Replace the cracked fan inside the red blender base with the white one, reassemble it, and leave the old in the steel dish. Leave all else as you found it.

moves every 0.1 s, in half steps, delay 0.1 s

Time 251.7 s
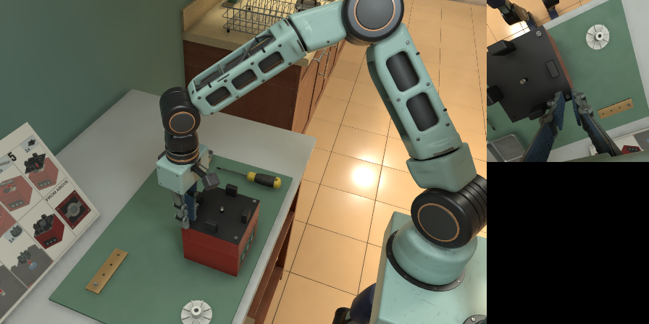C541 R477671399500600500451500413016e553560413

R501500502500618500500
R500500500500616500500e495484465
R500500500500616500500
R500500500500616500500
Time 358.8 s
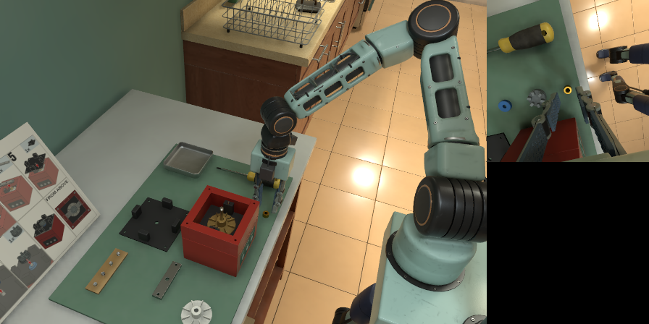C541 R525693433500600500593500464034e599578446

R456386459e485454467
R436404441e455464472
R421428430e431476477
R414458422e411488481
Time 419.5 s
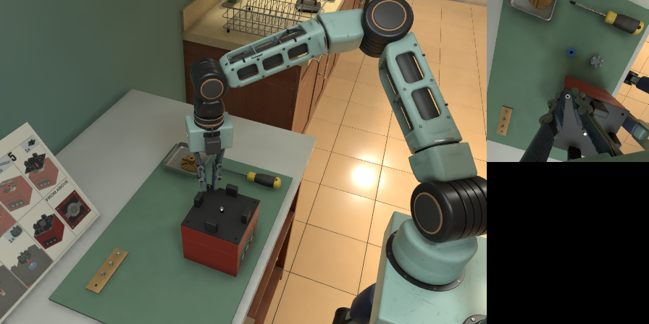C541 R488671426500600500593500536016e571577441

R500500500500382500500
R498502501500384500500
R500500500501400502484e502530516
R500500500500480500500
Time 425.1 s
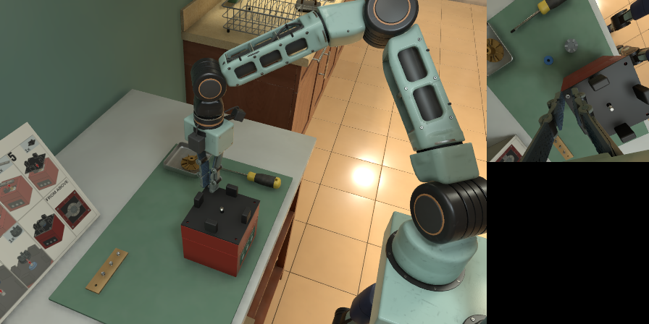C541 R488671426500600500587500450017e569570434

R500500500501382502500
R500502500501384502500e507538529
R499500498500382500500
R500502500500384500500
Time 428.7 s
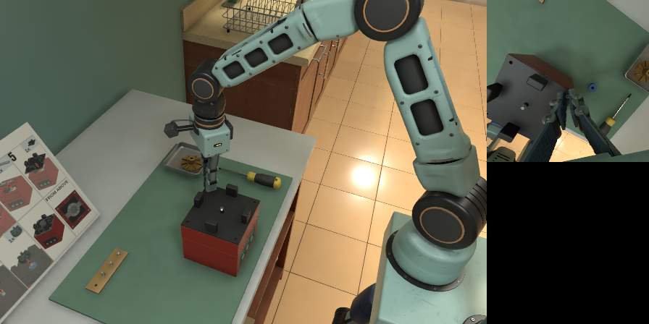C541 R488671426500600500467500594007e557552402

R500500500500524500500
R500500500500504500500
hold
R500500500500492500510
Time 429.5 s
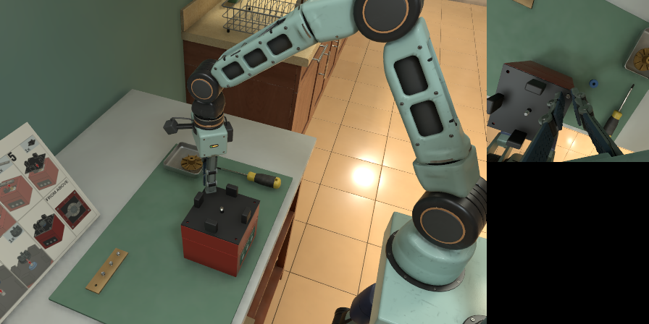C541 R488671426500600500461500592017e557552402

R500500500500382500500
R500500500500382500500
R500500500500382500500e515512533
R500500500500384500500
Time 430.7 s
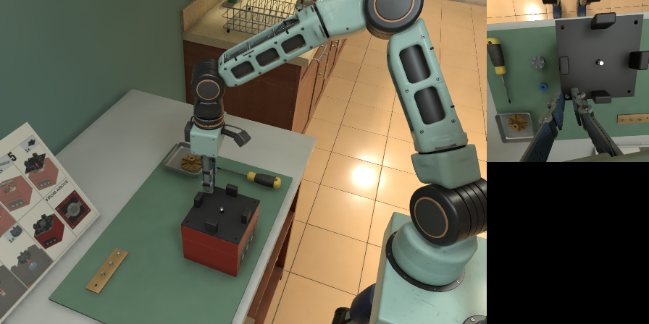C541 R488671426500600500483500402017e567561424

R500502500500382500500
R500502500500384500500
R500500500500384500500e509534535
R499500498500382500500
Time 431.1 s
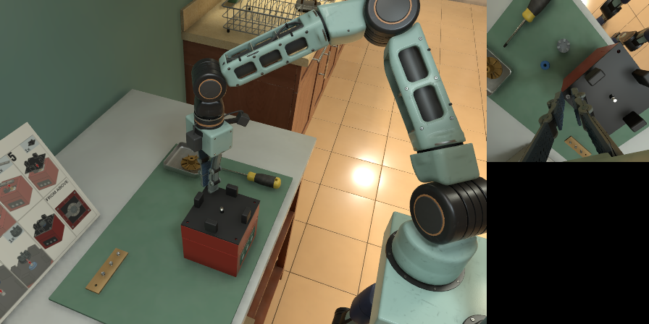C541 R488671426500600500573500432017e569568432

R500500500500382500500e507538534
R500500500500384500500
R501502502500384500500e506538528
R500502500500382500500
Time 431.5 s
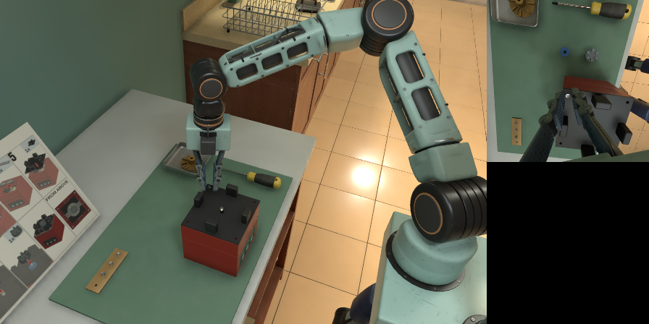C541 R488671426500600500599500514017e571576439

R499502498501384502500e503538525
R500502500501382502500
R500502500500382500500e502538521
R500500500500400500484
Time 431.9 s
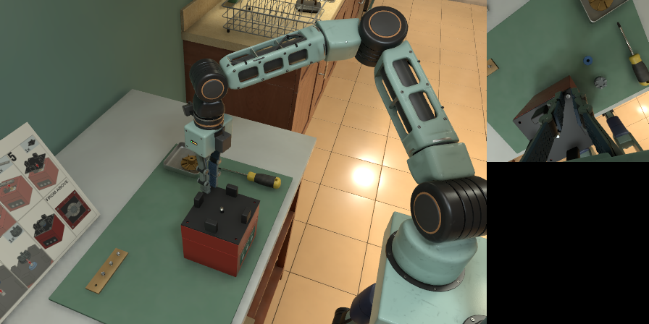C541 R488671426500600500551500586017e572584445

R500500500500482500500
R502502499500570500500e498480490
R500500500502610499500
R500500500500618500500e496466480
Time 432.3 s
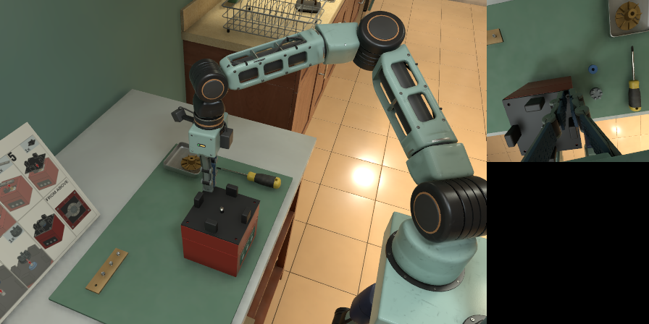C541 R488671426500600500537500593008e572585446

R500500500500616500500
R500500500500616500500
R500500500499618498500e492464473
R500500500499618498500
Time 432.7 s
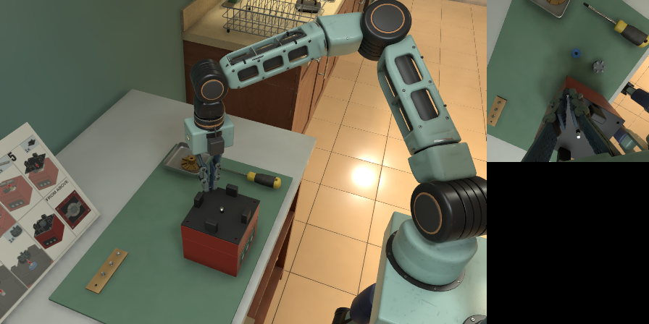C541 R488671426500600500591500541008e571577440

R500500500500616500500e491466471
R500500500500618500500
R500500500499616498500
R500500500499618498500e488468464
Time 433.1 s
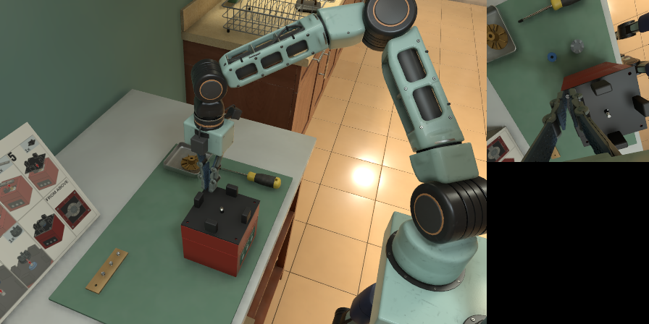C541 R488671426499600500583500445007e570570434

R500500500502618499500
R500500500502616499500e489472466
R500500500500616500500
R500500500500618500500
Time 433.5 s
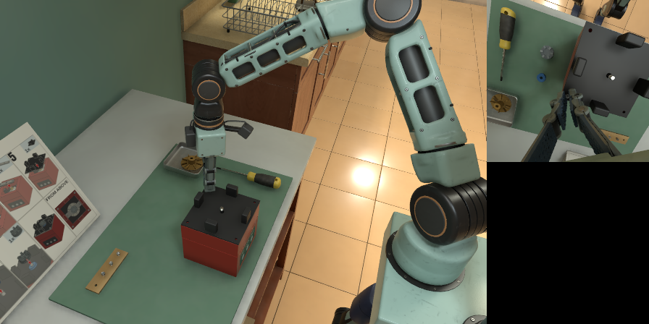C541 R488671426500600500509500400007e567563426

R500500500499616498500
R500500500499616498500e487482466
R502500499500616500500
R502500499500618500500
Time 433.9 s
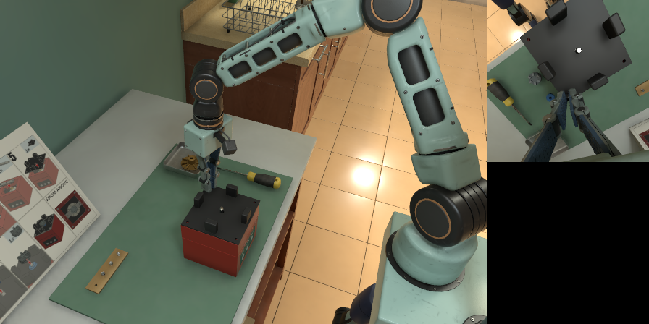C541 R488671426500600500429500430007e564558418

R500500500500618500500e486486469
R500500500500616500500
R500500500500618500500
R500500500500616500500e487490471
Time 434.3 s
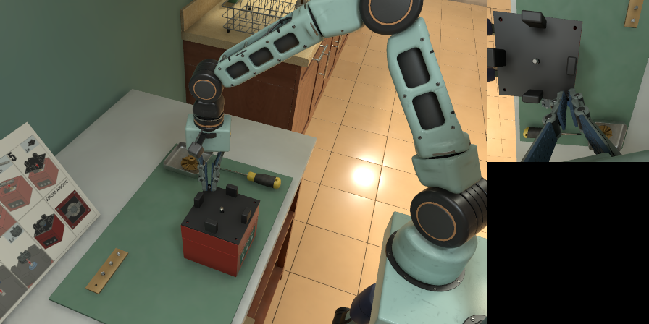C541 R488671426500600500400500501007e561554411

R500500500500618500500
R500500500500616500500
R500500500500618500500
R500500500500610500500e489496478
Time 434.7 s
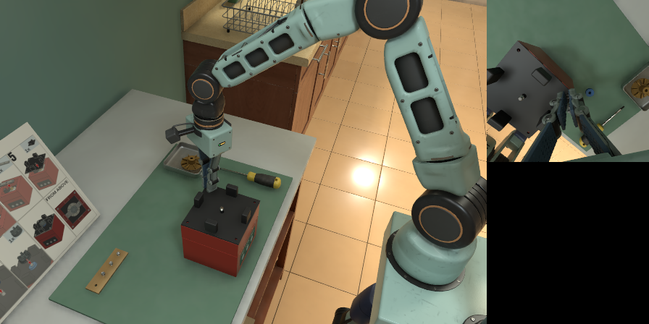C541 R488671426500600500446500584008e557552404

R500500500500568500500
R500500500500522500500
hold
hold
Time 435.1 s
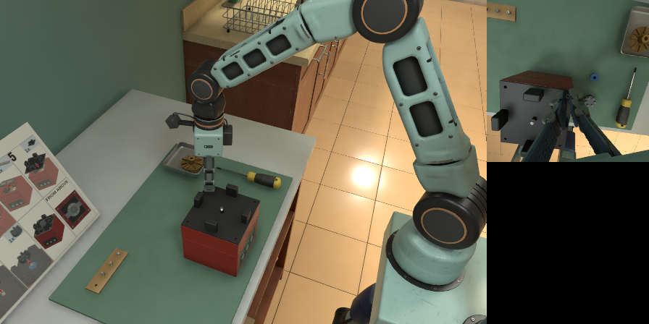C541 R488671426500600500496500600008e556552401

R500500500500500500510
R500498500500500500508
hold
hold
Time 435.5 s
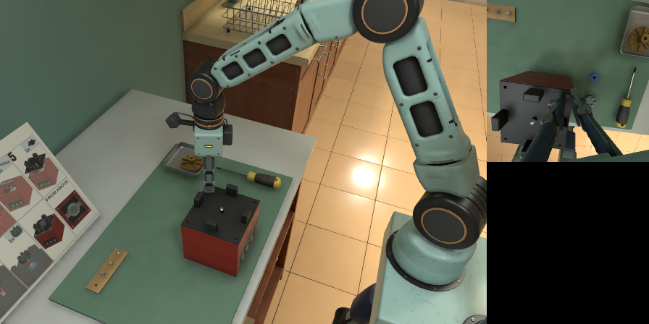C541 R488671426500600500497500600018e556551401

hold
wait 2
R499476498500478500500
R497452497500454500500
R483440489500428500500
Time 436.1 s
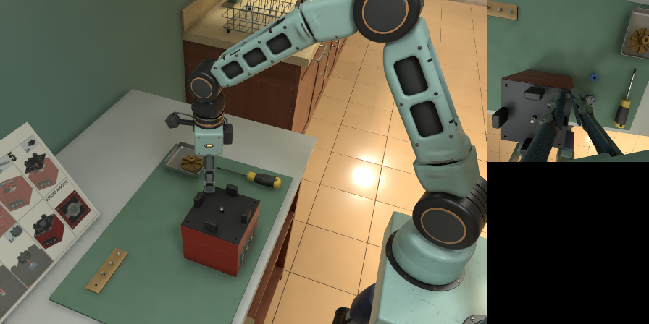C541 R488669426500600500490500599016e557551400

R465444477500404500500
R452466465500394500500e491512514
R445492459500394500500e475524523
R438508457500394500500e464532523
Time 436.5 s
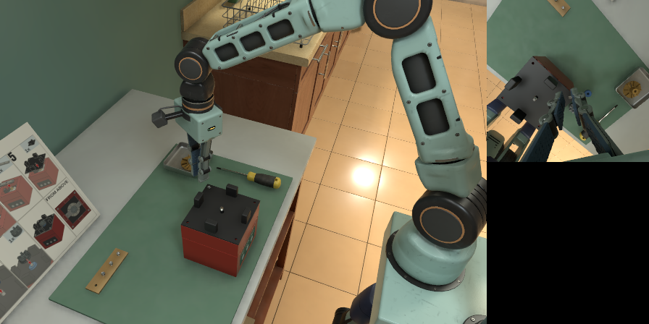C541 R482658421500600500431500572016e558551401

R438518457500394500500e457538523
R440528457500392500500e456542524
R444532460500394500500e455546522
R445534459499394503500e456548519
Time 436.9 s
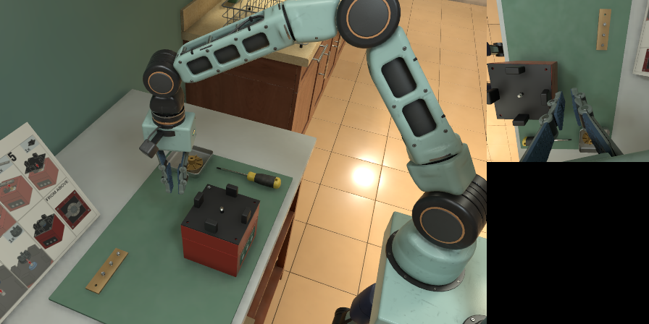C541 R468661412501600500400501499016e549559406

R446536461499396503500e455552516
R446540461501394502500e453556512
R447542463501394502500e452560508
R449542462500394500500e453562506
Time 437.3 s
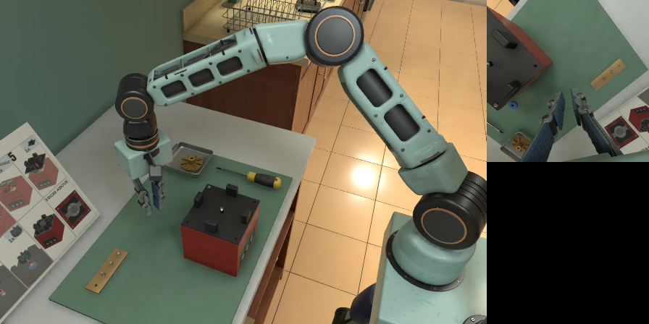C541 R456669404500600500432500427016e538571410

R449542464501394502500
R449546464499394503500
R452548465501394502500
R452548465501394502500
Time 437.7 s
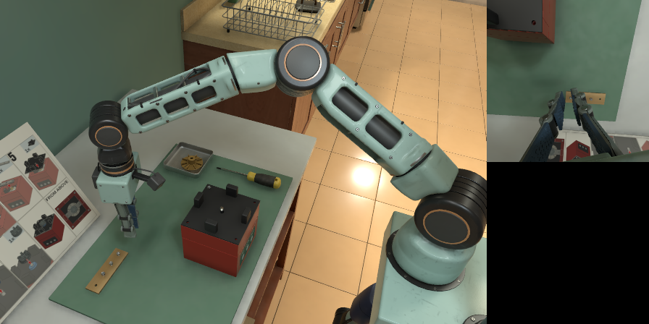C541 R445679396500600500506500400016e527585409

R452548465501394502500e459572477
R455550468501394502500e460574475
R458552469501400502500
R465546475501432502500
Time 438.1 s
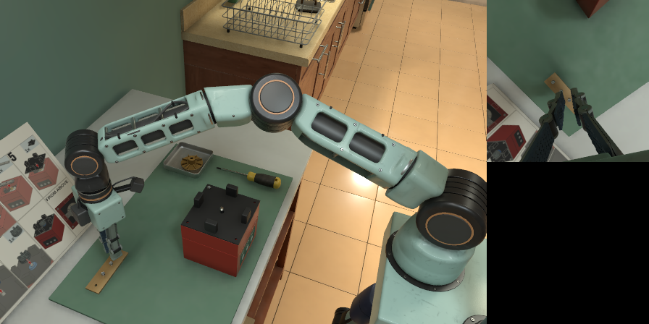C541 R434690388501600500576499435016e518601404

R476538482501468502500
R486524492501488502500
R495514498
R497504499
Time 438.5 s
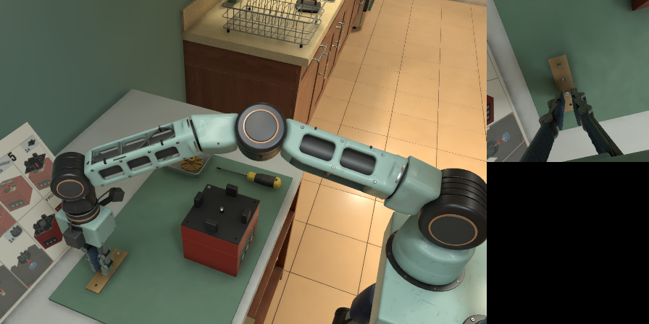C541 R429698384500600500593500464016e513611397

hold
hold
hold
R500510500
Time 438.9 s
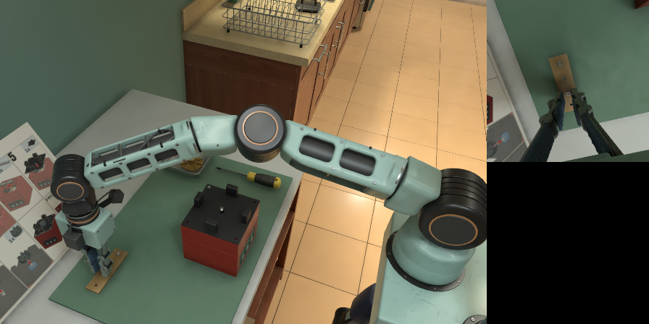C541 R428699384500600500593500464016e513611397

R500520500
R500518500
R500510500
R500504500
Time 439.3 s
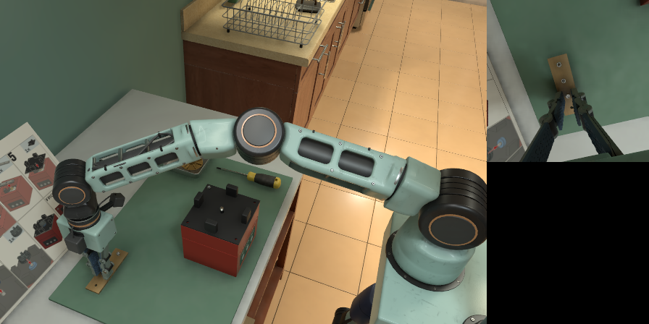C541 R428702384500600500593500464016e513612397

hold
R500500500500500500484
hold
hold
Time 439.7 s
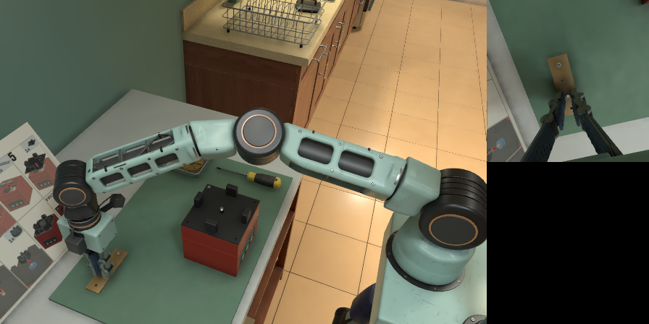C541 R428703384500600500593500464009e513613397

hold
hold
hold
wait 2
R504472500500486500500
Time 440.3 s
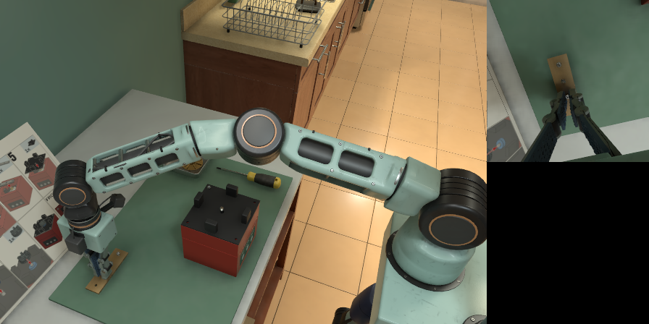C541 R428703384500600500593500464008e513613397

R515444501500468500500
R546418502500442500500e535432551
R575408505499420498500
R594406509499410498500
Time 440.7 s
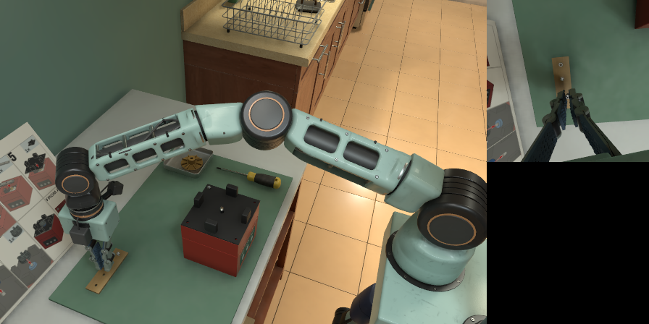C541 R433692384499600501599501488008e517604403

R604416507499408498500
R610424507499408496500e583434569
R615430509499406496500e587446565
R618438510499408496500e590454559
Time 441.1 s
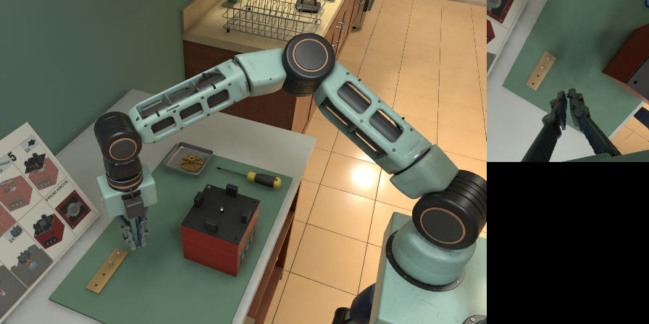C541 R455673385499600501584501554008e534585419

R621442509500408496500e593462556
R623450508501408497500e596472553
R626462509499406498500e598486552
R626484509499408496500e594504554
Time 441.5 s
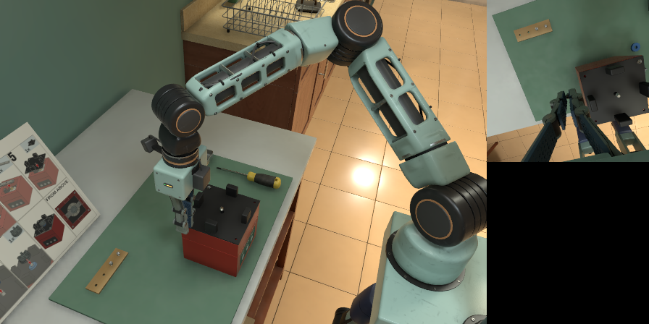C541 R481660387498600501529500596008e556575431

R615506509500418496500e580520550
R578528506500446496500e549524537
R539538502499474496500
R513532499
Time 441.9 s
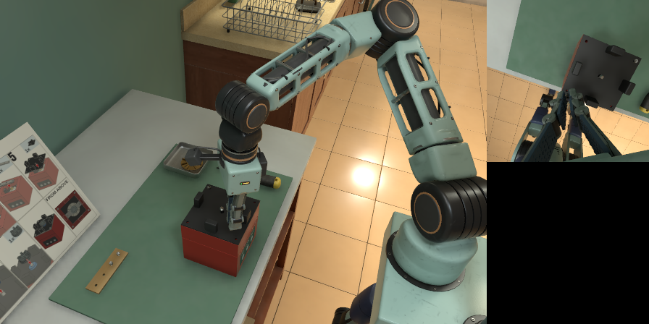C541 R505661389499600501472499596008e573577441

R503518501499498498500
R500506500
hold
R500500500
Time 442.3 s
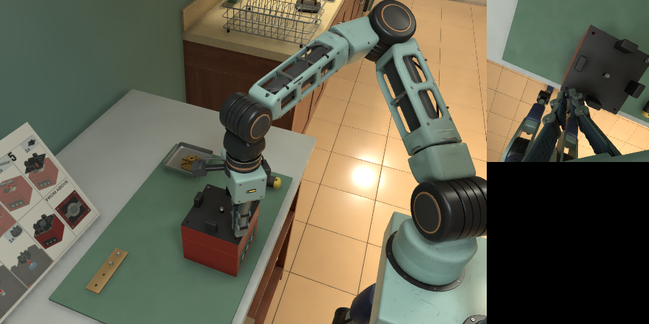C541 R506665389501600500468500595008e573579442

hold
hold
R497504499
R495508498
R493510498
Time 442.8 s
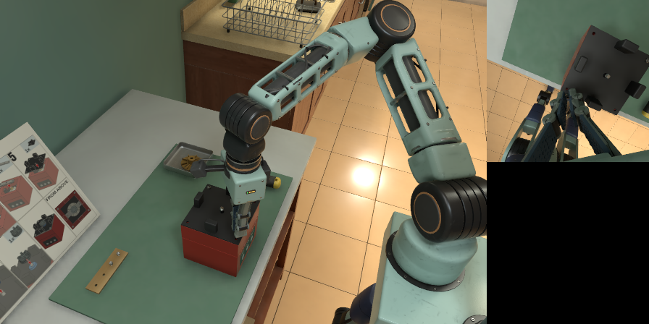C541 R506666389500600500468500595008e573579442

R493510498
R494508496
R497508497
R497508499
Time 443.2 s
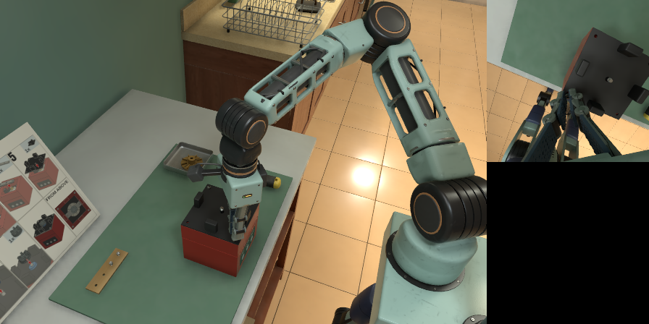C541 R505668388500600500468500595008e571580442

R500508500
R500506500
R500506500
R500506500
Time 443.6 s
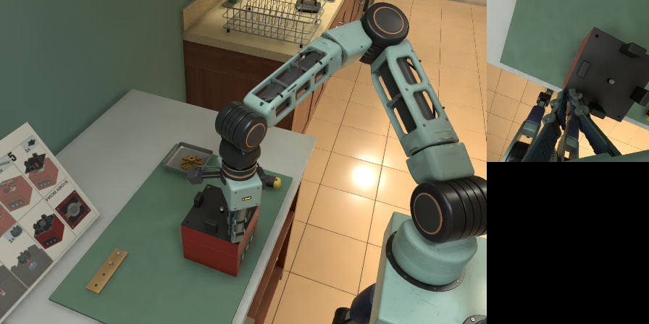C541 R505669388500600500468500595008e570581442

R500508500
R500508500
R500506500
R500500500
hold
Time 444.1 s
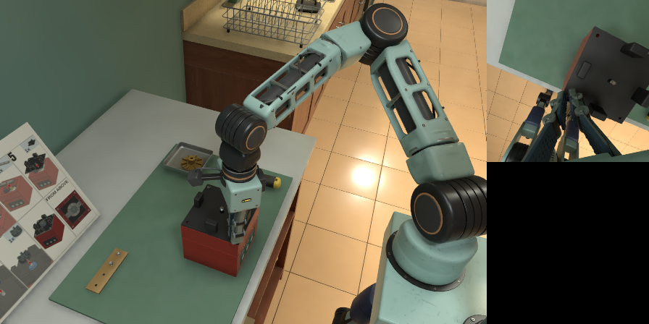C541 R505671388500600500468500595008e570581442

hold
hold
hold
hold
